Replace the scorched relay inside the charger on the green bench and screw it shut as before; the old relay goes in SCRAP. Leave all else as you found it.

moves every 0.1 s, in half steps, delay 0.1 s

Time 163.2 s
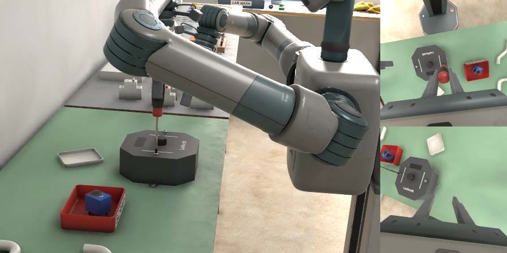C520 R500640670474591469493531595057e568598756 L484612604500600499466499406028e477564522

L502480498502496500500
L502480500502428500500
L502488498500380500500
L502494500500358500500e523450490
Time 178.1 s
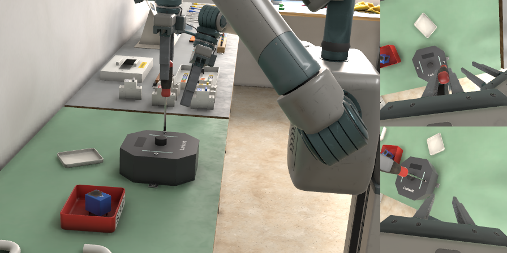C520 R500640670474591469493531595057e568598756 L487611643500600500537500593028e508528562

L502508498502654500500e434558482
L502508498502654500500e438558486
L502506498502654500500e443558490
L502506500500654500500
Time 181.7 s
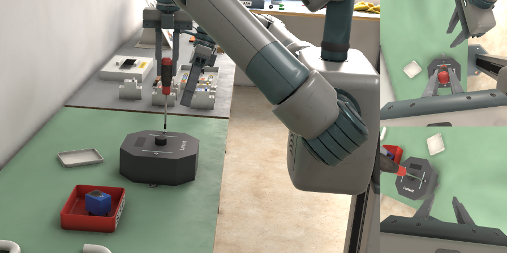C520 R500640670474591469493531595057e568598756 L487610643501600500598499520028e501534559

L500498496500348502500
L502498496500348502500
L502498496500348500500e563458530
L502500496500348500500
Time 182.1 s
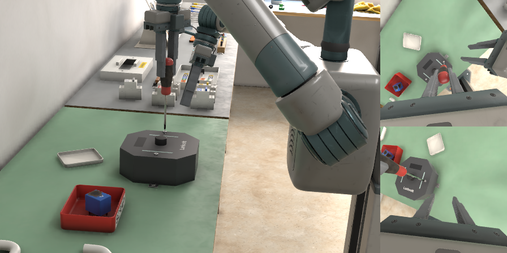C520 R500640670474591469493531595057e568598756 L487610643500600500542500591028e510526562

L502500496500350500500
L502506496500372500500e545478530
L502512496500402500500e514496515
L502514496500440500500e492508505
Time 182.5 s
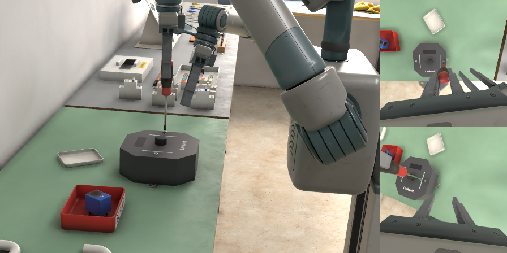C520 R500640670474591469493531595057e568598756 L487611643500600500480500598028e519521566

L502510496e486510501
Le490508503
hold
hold
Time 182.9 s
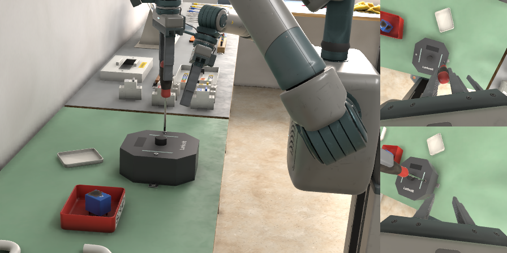C520 R500640670474591469493531595057e568598756 L487612643500600500467500594028e518522566

L502506500500548500500
L502506500500594500500
L502506500500634500500
L500506498500648500500
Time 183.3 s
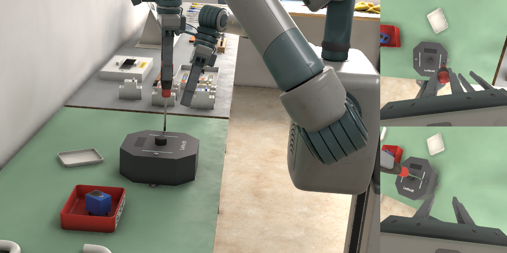C520 R500640670474591469493531595057e568598756 L487612643499600500513500599028e513525564

L500506498500654500500
L502506498500656500500e432556481
L502506500500656500500
L502506500500656500500
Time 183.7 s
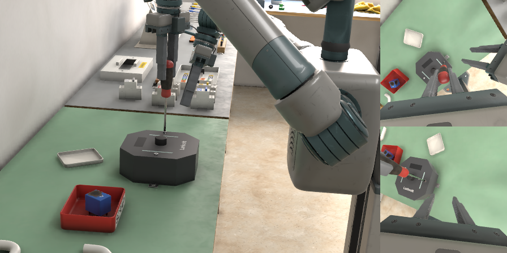C520 R500640670474591469493531595057e568598756 L487612643499600500576501565028e503532560

L502506498500654500500e443560490
L502506498500654498500
L502506498502654498500
L502504498500656498500e453560497
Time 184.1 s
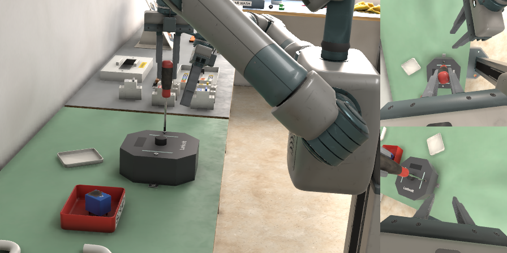C520 R500640670474591469493531595057e568598756 L487612643500600500597500478028e494541559

L502504498500656500500
L502504498500656500500
L504506496502656500500
L502506496502656500500e466558501
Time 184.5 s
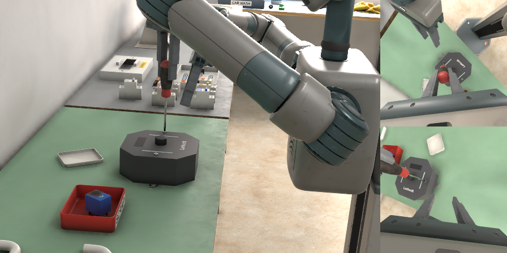C520 R500640670474591469493531595057e568598756 L488612643499600499548500412028e488549559

L502504496502656498500
L502504496500656498500
L502504496500654500500
L502504496500654500500e477550506
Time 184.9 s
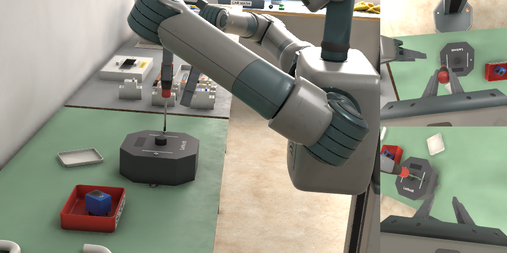C520 R500640670474591469493531595057e568598756 L488612643499600499477499403028e484557559

L500502496502654500500
L500500496502648498500
L500490496500610498500e492520505
L502482498500556500500e506488501
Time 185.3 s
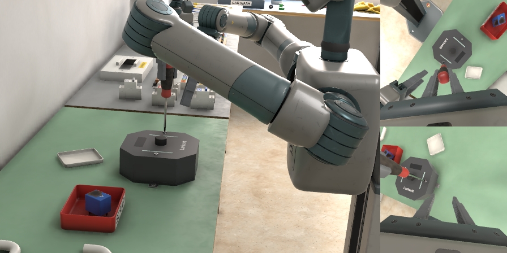C520 R500640670474591469493531595057e568598756 L487612643500600500415500447028e482563560

L504478498502480500500e518458494
L504482498500418500500e523448494
L502490498502374500500e523450494
L500496500500356500500e524454498
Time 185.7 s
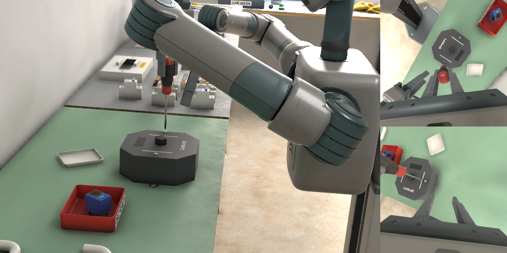C520 R500640670474591469493531595057e568598756 L488609643500600500432500427028e485556559

L500498500500350500500
L502498500500348500500
L502498500502352500500e530454499
L502498500502356500500e524464502
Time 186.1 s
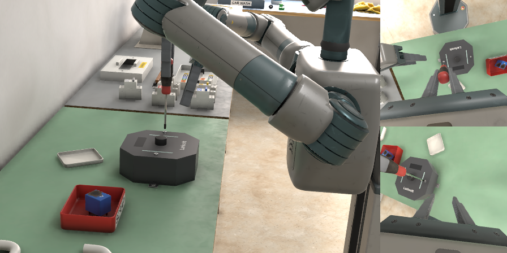C520 R500640670474591469493531595057e568598756 L488610643500600500507500400028e489549558

L500498498502356500500
L500498498500352500500
L500498498500350500500
L500500498500348500500
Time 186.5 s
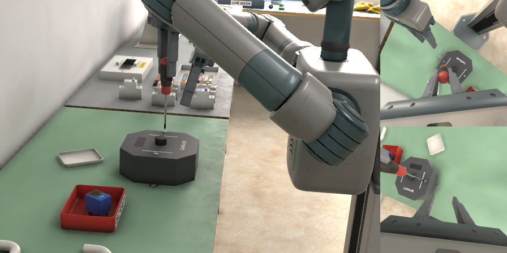C520 R500640670474591469493531595057e568598756 L487610643500600500583500444028e493542558

L500500498500348500500e543452512
L500498498500348500500
L500498496500348500500
L500498496500348502500e554450519
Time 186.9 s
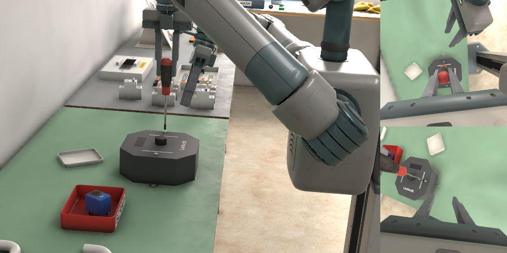C520 R500640670474591469493531595057e568598756 L487610643501600500597499524028e500534559

L499498494500348502500
L499498494500348500500
L502498496500348500500e563456530
L502500496500348500500
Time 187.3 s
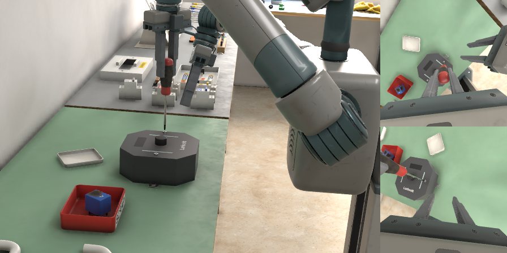C520 R500640670474591469493531595057e568598756 L487610643500600500556500583028e509527562

L502498496500348500500
L502498496500350502500
L501506494500372500500e547480532
L502514496500402500500e518496520
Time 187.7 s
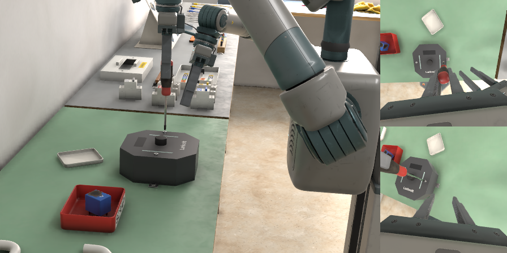C520 R500640670474591469493531595057e568598756 L487611643500600500479500598028e520520567

L502516496500440500500e495508509
Le488510503
hold
hold
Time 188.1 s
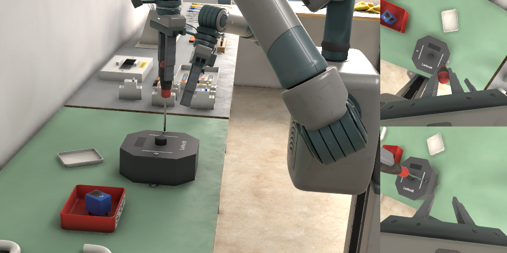C520 R500640670474591469493531595057e568598756 L487612643500600500454500589028e520521567

hold
hold
L502506498500548500500e452528483
L502506500500594500500
L502506500500634500500
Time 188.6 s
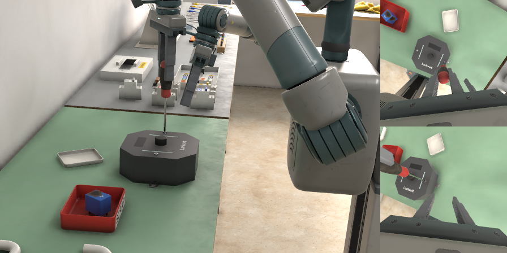C520 R500640670474591469493531595057e568598756 L487612643500600500462500593028e516523565

L500506498500648498500
L500506498500654498500
L502504500500654500500
L502504500500656500500
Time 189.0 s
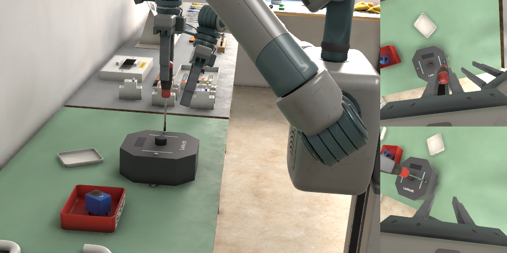C520 R500640670474591469493531595057e568598756 L487612643500600500539500592028e504531561

L502504500500656500500e439560488
L502506498500656498500
L502506498502656498500
L502504498502654498500e451560493
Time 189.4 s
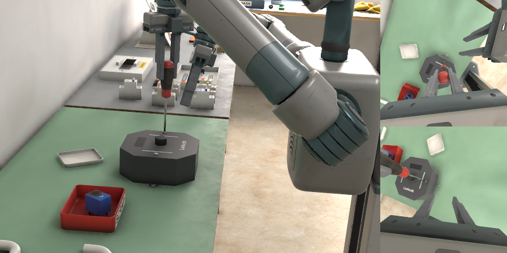C520 R500640670474591469493531595057e568598756 L487612643500600499597501523028e496540559

L502504498502654500500
L502504498500650500500
L504504498500648500500e468546501
L502504498500648500500
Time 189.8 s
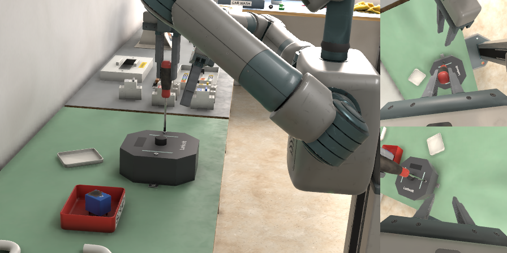C520 R500640670474591469493531595057e568598756 L487612643500600499583500445028e490547558

L502504496502650500500e472544501
L502504496502654500500
L502504496502654500500
L502504496500656500500
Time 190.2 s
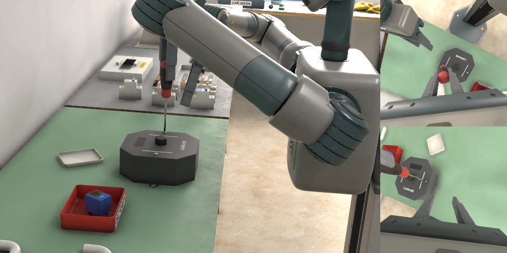C520 R500640670474591469493531595057e568598756 L488612643500600500527500404028e486554558

L502504496500654500500e475552507
L500502496500656500500
L500500496500652498500
L500492496500618498500
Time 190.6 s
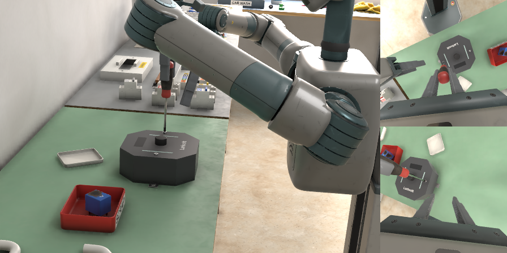C520 R500640670474591469493531595057e568598756 L488612643499600500447499415028e482561560

L502484498
L502480498502494500500e500504504
L504482498502428500500e506486499
L502488498502380500500
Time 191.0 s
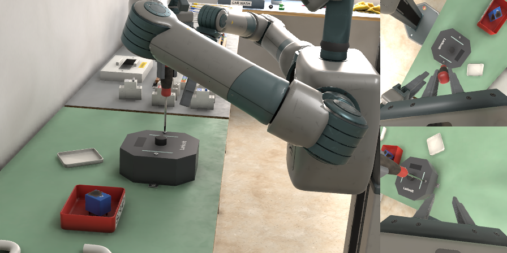C520 R500640670474591469493531595057e568598756 L488610643500600500422500437028e482563560

L502494500500358500500
L502498500500350500500
L502498500500348500500
L500498500500348500500e524454496
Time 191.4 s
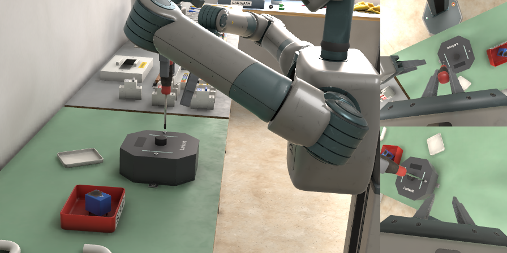C520 R500640670474591469493531595057e568598756 L488610643500600500487500401028e484557559

L500498500500348500500
L500498498500348500500
L500498498500348500500
L500498498500346500500
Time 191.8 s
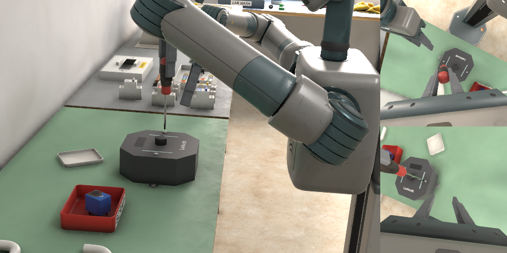C520 R500640670474591469493531595057e568598756 L487610643500600499565499424028e488549559

L500498498502346502500e536450500
L500498498500346502500
L500498496500348502500
L500498496500348500500e543450508
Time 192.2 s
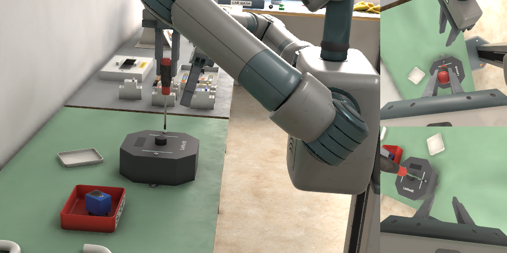C520 R500640670474591469493531595057e568598756 L487610643500600500600500497028e494541558

L500500496500348500500
L500500496500348500500
L502500496500348500500
L502498496500348500500e558450520
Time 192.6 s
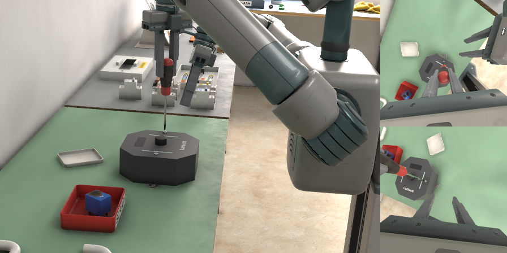C520 R500640670474591469493531595057e568598756 L487610643501600500569500572028e502533560

L501498494500348500500
L501498494500348502500
L504498496500350502500
L504506496500372502500
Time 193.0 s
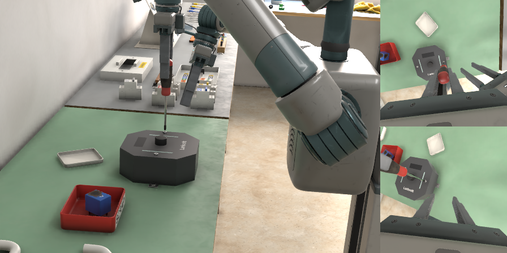C520 R500640670474591469493531595057e568598756 L487611643500600500483500598028e512525563

L504514496500402500500
L502516496500440500500e512498517
hold
hold
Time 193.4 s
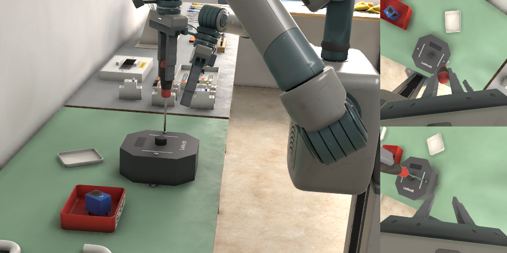C520 R500640670474591469493531595057e568598756 L487612643500600500443500582028e517522565

hold
L502504498500500500500
hold
L502504498500518500500
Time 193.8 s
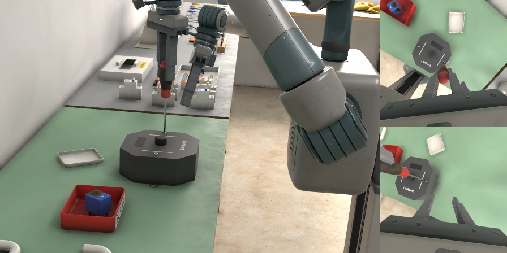C520 R500640670474591469493531595057e568598756 L487612643500600500441500581028e516523565

L502504498500562500500
L502506500500606500500
L502506500500638500500
L500506498500650500500
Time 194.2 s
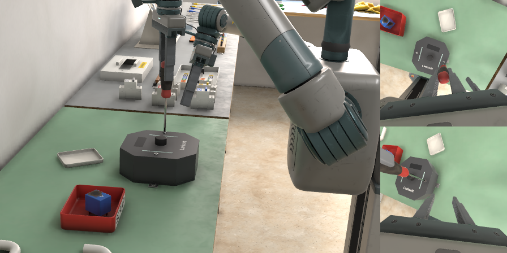C520 R500640670474591469493531595057e568598756 L487612643499600500490500599028e511526563

L500506498500654500500e432556479
L500504498502654498500
L500504500500656500500
L502504500500656500500e441560490
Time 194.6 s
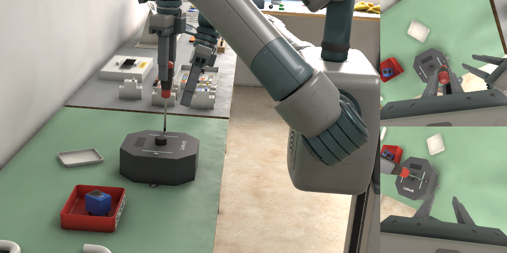C520 R500640670474591469493531595057e568598756 L487612643500600500558500581028e501534560

L502504500500656500500
L502504498502656500500
L502504498502656498500e453560497
L502504498502654498500
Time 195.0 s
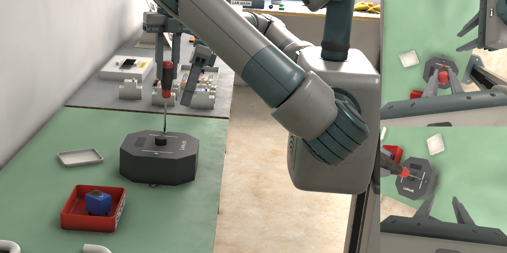C520 R500640670474591469493531595057e568598756 L487612643500600500599500510028e493543558

L502504498500654500500
L504504498502654500500
L504504498502656500500
L502504496502656498500e466558503
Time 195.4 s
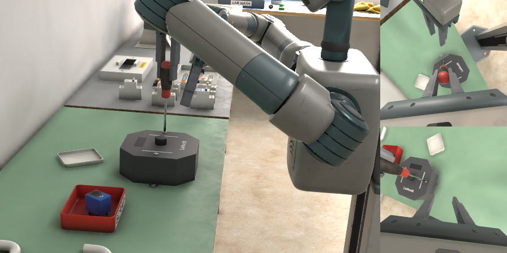C520 R500640670474591469493531595057e568598756 L488612643499600499575500434028e488551558

L502504496502656498500
L502504496502656498500
L502504496502656500500
L502504496500656500500
